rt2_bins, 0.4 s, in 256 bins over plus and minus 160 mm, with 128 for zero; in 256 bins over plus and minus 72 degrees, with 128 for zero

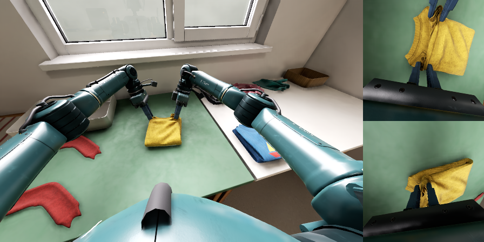R 575 -50 43, -22 32 -92, -97 6 26, 18. L 586 79 45, -27 -30 -92, -96 5 26, 17. Base. Head -8 43. Camera 111 -12 436, 73 -10 -68, -14 -99 0

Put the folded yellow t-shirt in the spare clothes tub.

0 131 128 131 128 123 128 199 131 128 131 128 122 128 206 128 128 128 128 128
